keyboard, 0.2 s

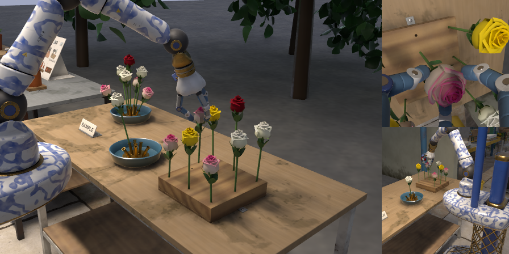R 38 409 1205, 31 93 17, 95 -31 -2, 46, tips 0 -31 146, 27 15 146, -27 15 146. Base. Camera 611, 1 35 94, 100 -2 0

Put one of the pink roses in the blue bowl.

> a30 r2 w37 k3 q4 x15
